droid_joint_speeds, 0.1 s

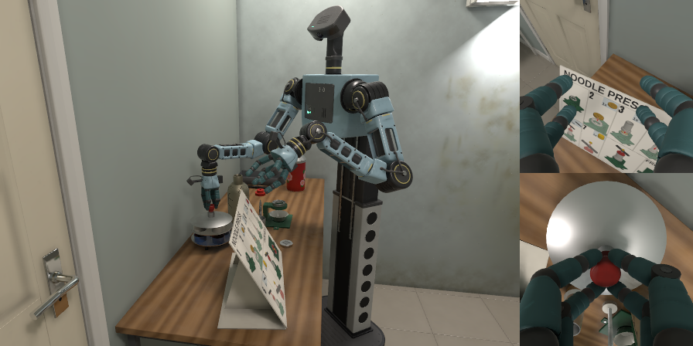R joints 30 -2 -17 66 7 -96 107, 526 -137 159, 0 0 -100, -2 -100 0, 5, tips 19 -12 130, 19 10 130, -19 8 130, -19 -8 130. L joints -7 28 2 136 15 -72 110, 500 282 380, 82 0 -57, 0 -100 0, 67, tips 19 42 131, 19 -42 131, -19 -42 131, -19 42 131. Torso joints 871. Base. Camera 901 1163 684, -40 -87 -28, -91 42 -1

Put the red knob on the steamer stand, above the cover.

[-0.03, -0.24, 0.36, -0.03, -0.38, -0.01, 1.30, 1.00, 0.000, -0.020, 0.011, -0.005, 0.029, 0.022, -0.005, 0.017, 0.007, -0.005, -0.018, 0.008, 0.01, 0.00, -0.01, -0.01, 0.00, 0.00, 0.00, 0.40, 0.000, 0.000, 0.000, 0.000, 0.000, 0.000, 0.000, 0.000, 0.000, 0.000, 0.000, 0.000, 0.000, 0.000, 0.000, 0.00]
